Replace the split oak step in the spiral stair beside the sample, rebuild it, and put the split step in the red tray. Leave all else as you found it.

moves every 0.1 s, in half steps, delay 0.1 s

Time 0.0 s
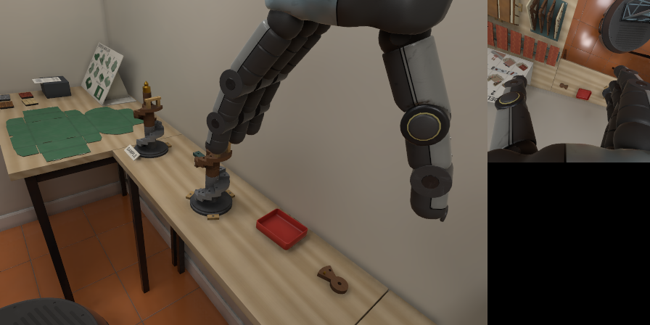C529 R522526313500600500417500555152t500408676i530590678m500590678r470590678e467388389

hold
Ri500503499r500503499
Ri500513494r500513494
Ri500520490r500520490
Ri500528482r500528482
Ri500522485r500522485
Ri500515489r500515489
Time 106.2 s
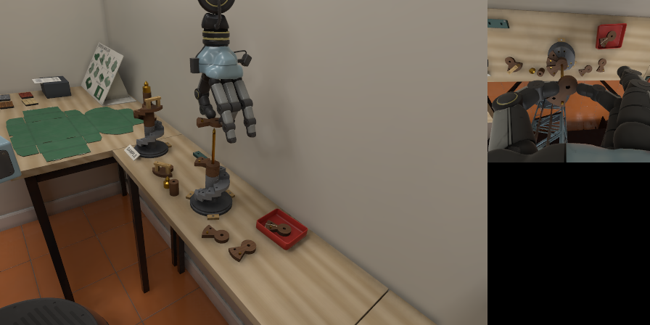C529 R491568428506600494563492422028t500472658i530595676m500523660r470600675e393432420

hold
R497498499501500502500
R500500500
hold
R500504500
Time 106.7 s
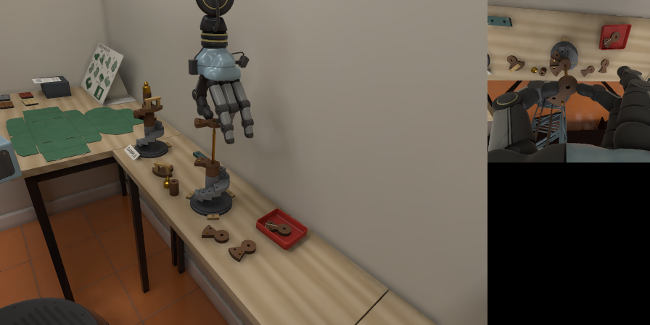C529 R490569429505600495564493423028t500472658i530595676m500523660r470600675e393431420

R500508500
R500514500
R500516500
R500520500
R500526500
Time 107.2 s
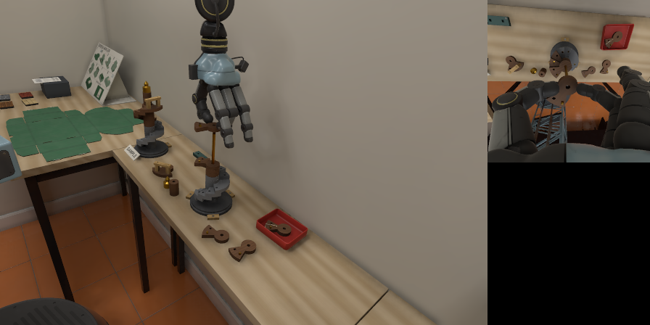C529 R490572429505600495563493423028t500472658i530595676m500523660r470600675e395432421

R500540500
R500554500
R500562500
R500562500
R498562501
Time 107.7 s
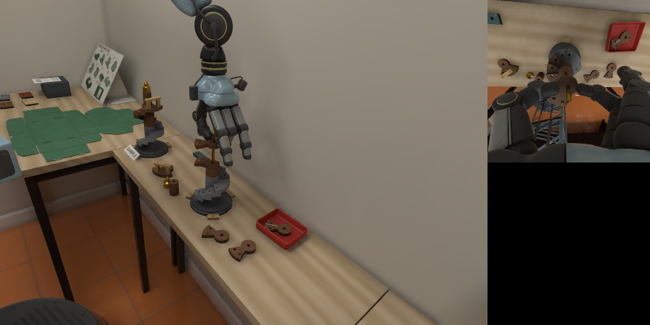C529 R490585429505600495563493423028t500472658i530595676m500523660r470600675e401437426

R500558500
R500540500
R500522500
R498512501
R500510500
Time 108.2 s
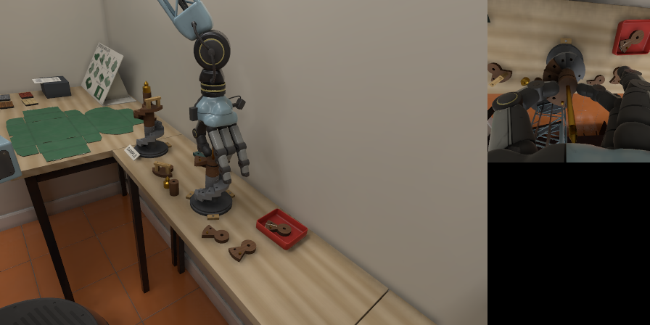C529 R490597429505600495563493423028t500472658i530595676m500523660r470600675e408442430

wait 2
R500502500t500505498m500490496r500499500
Rt500502500m500497499
R500500500t500499500m500501500r500501500
Rr500501500
Rt500498500
R500496500t500498500m500502500
R499488498500498500500t500496500m500504500
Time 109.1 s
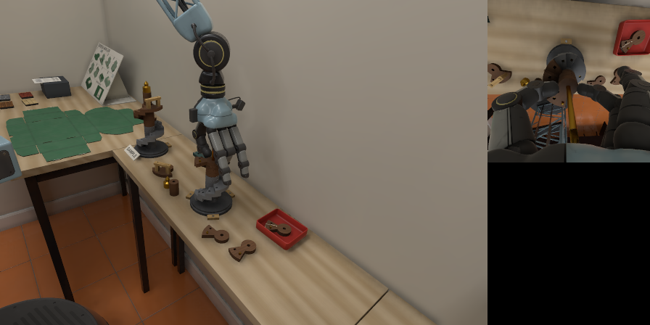C529 R490597430505600495563493423030t500471658i530595676m500524660r470600675e408442430

R499478498t500494500i500511494m500508500r500509494
R500462500500500500500t500492501i500519489m500509500r500517489
R500446500t500495500i500520488r500519487
R500436500i500518488r500515489
R500432500i500512491r500510492
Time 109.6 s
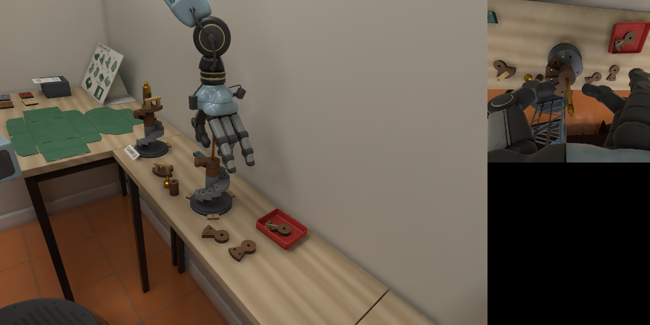C529 R490587429505600495564493423047t500464658i530613666m500534661r470616664e404439427

R500432500i500508493
R500432500500502500500r500504497
R502432499498508501500i500503498
R502436495498514501500r500501499
R506448478498518501500
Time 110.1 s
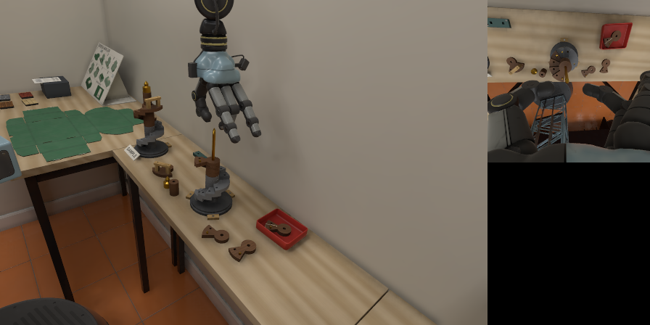C529 R490569429506600495561492421048t500463658i530625657m500534661r470624658e394432421

R512460455500520500500
R521468429500522500500r500502498
R526470413499526503500
R526476406499528503500
R527484403498528501500r500503497
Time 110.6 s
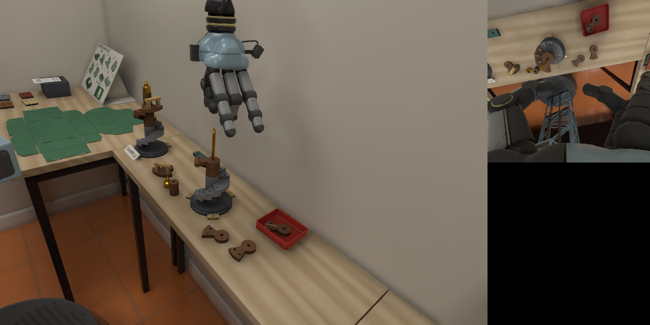C529 R495558413504600494543493410048t500463658i530625657m500534661r470623659e392429415

R522506415498526501500
R519528430499524498500e534518513
R513560457499524498500e542526527
R506582478497524499500
R503596494498526501500
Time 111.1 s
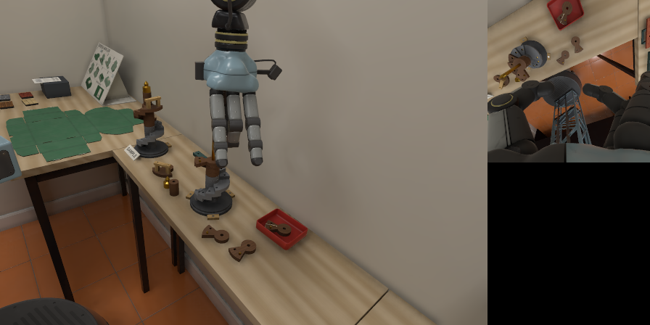C529 R499566394502600493520493402048t500463658i530625657m500535661r470622659e401433416

R502600499500528500500
R500602500499528498500
R498602501499528498500
R499602503499528498500
R500602500499528498500
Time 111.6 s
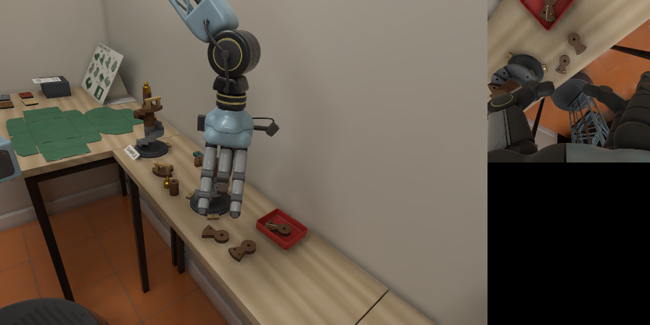C529 R500594394499600492494491401048t500463658i530625657m500535661r470622659e417446426

R500602500500528500500
R501600502502528499500
R500590500501526497500
R500576500499522498500
R498548501
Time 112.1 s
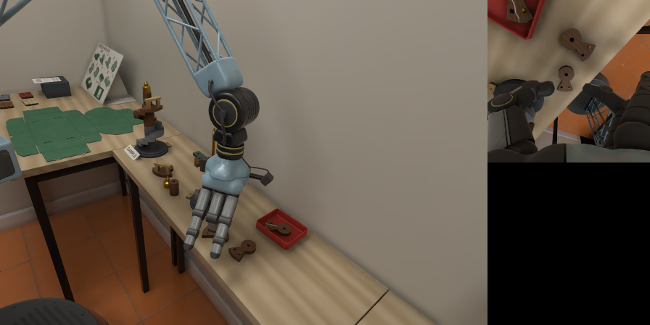C529 R499620394497600492468491406048t500463658i530625657m500535661r470622659e433462433

R500524500
R500506500502500499500
R498502501
hold
hold
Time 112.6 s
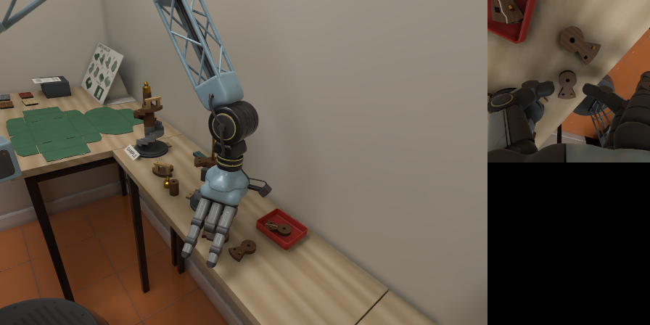C529 R499626394497600492465491407048t500463658i530625657m500535661r470622659e437467433

R502518499
R504534498500498500500t500501500m500499500r500502498
R504530498t500504500m500495500
R500514500
R498504501r500503497
